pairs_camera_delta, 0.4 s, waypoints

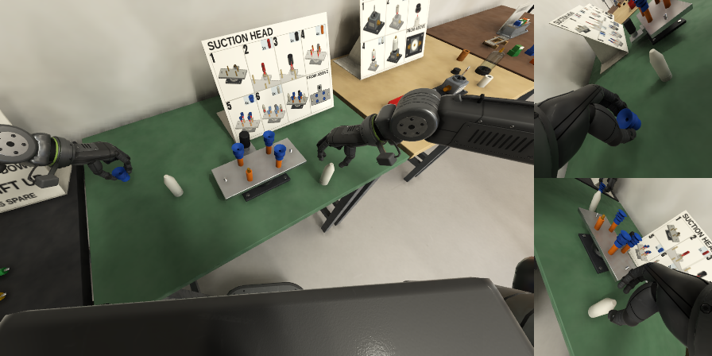R 169 -47 514, 0 55 84, -85 -45 29, 38, tips 13 14 104, 20 65 105, 5 65 105, -9 34 55, -18 33 50. L -390 -15 530, -1 54 84, -66 63 -41, 20, tips 12 -20 104, 20 -55 105, 5 -51 105, -8 -34 52, -18 -33 47. Base. Camera 509, 0 -55 -84

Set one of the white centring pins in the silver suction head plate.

R: position x=+0 y=+0 z=+0 rotation rx=+0.0 ry=+0.0 rz=+0.0 grip=-1 thumb thumb_x=+0 thumb_y=+0 thumb_z=+0 index index_x=+0 index_y=+0 index_z=+0 middle middle_x=+0 middle_y=+0 middle_z=+0 ring ring_x=+0 ring_y=+0 ring_z=+0 little little_x=+1 little_y=+0 little_z=-1 | L: position x=+97 y=-27 z=-48 rotation rx=-0.1 ry=+2.9 rz=+3.9 grip=-15 thumb thumb_x=+2 thumb_y=-18 thumb_z=-5 index index_x=-2 index_y=+10 index_z=-3 middle middle_x=-1 middle_y=+8 middle_z=-4 ring ring_x=+0 ring_y=+0 ring_z=-3 little little_x=+0 little_y=-1 little_z=-2 | base forward=+0 left=+0 turn_left=+0.0
